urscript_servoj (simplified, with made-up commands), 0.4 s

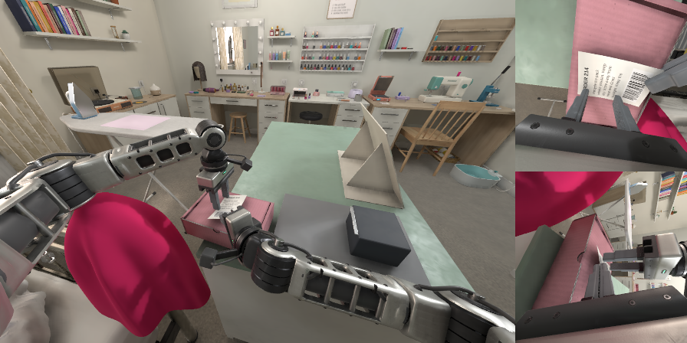R joints 51 8 -84 109 -1 -54 -32, 396 191 96, 59 72 -36, 22 28 93, 0. L joints 73 48 -70 97 80 -98 -47, 466 237 89, 0 0 -100, -100 7 0, 44. Torso joints 361. Base. Head 16 34. Camera 125 24 453, 80 23 -56, 27 -96 0
right: servoj([0.8863, 0.1428, -1.4725, 1.8988, -0.0209, -0.9400, -0.5630])
right: rq_move(254)
left: servoj([1.2761, 0.8392, -1.2261, 1.6978, 1.3910, -1.7138, -0.8287])
left: rq_move(152)
set_torso([0.361])
set_base([0.000, 0.000, 0.0000])
set_head([0.2781, 0.5930])

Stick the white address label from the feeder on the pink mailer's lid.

right: rq_move(217)
left: servoj([1.2655, 0.8420, -1.2294, 1.6974, 1.3834, -1.7027, -0.8322])
set_base([0.000, 0.000, 0.0003])
